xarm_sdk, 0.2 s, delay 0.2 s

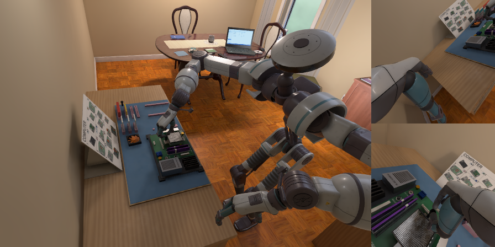R 657 -212 101, 1 3 -100, 94 35 1, 4, tips 25 40 133, 27 73 136, 9 56 79. L 558 415 236, -1 1 -100, -94 34 1, 119, tips 22 14 152, 30 -130 154, 6 -130 154. Base. Camera 918 674 949, -31 -72 -63, -94 33 9
right.set_servo_cartesian([657.5, -212.1, 101.0, 179.2, -1.4, 110.3])
right.set_gripper_position(31)
right.move_thumb(24.6, 39.7, 133.1)
right.move_index(27.1, 73.2, 135.5)
right.move_middle(9.0, 55.6, 78.5)
left.set_servo_cartesian([557.6, 415.5, 236.3, 179.6, 0.2, -109.9])
left.set_gripper_position(850)
left.move_thumb(21.5, 13.7, 151.9)
left.move_index(29.9, -129.7, 153.6)
left.move_middle(5.8, -130.2, 154.5)
base.move(0.0, 0.0, 0.0)

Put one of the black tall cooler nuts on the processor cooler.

right.set_servo_cartesian([658.2, -212.4, 95.8, 178.8, -2.3, 110.3])
right.set_gripper_position(0)
right.move_thumb(25.4, 47.3, 129.9)
right.move_index(28.3, 66.0, 132.1)
right.move_middle(9.1, 55.7, 78.5)
left.set_servo_cartesian([557.4, 415.3, 236.6, 179.6, 0.3, -109.9])
